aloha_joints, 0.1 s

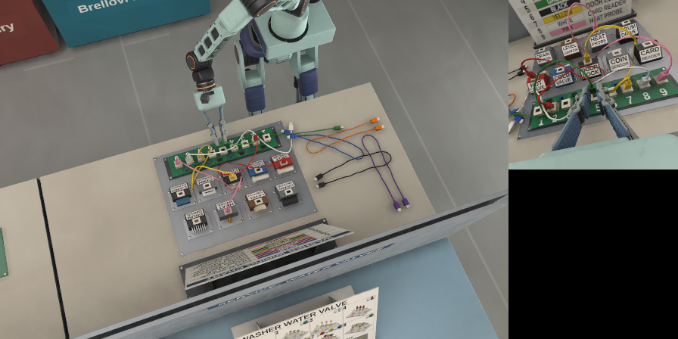R joints 46 41 -32 125 98 65 27, 346 -372 90, 75 -1 -66, -3 -100 -1, 15. Torso joints 390. Base. Camera 1022 -540 1550, -33 15 -93, 34 94 3
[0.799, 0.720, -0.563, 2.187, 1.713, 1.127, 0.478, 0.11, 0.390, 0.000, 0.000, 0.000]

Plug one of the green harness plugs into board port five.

[0.794, 0.727, -0.558, 2.192, 1.730, 1.118, 0.462, 0.00, 0.390, 0.000, 0.000, 0.000]
